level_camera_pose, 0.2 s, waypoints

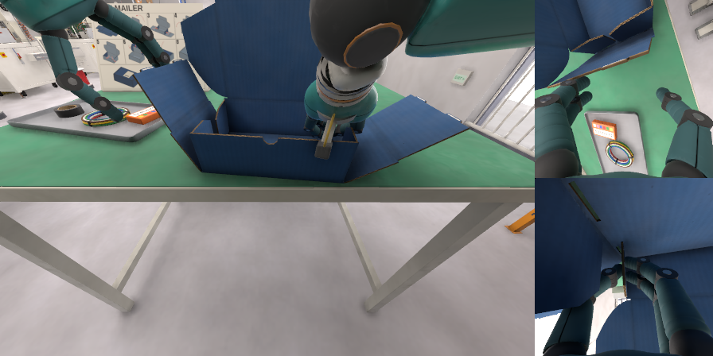R 123 152 325, 24 70 67, -94 -1 35, 0, tips 0 -7 145, 12 7 146, -12 8 146. L -204 73 309, 30 92 24, -43 36 -83, 92, tips 0 55 146, 12 -54 147, -12 -54 147. Base. Head 0 40. Camera 195, 0 64 77, 100 0 0
R531538331524570567406499535000t500500500i500500500m500500500 L449518327530592524457536417092t500500500i500500500m500500500 B500500500 E500500

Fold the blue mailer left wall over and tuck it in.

R531539331525571566406500535000t500520489i500477486m500486494 L451518328535590525445541427092m500499500 E501500
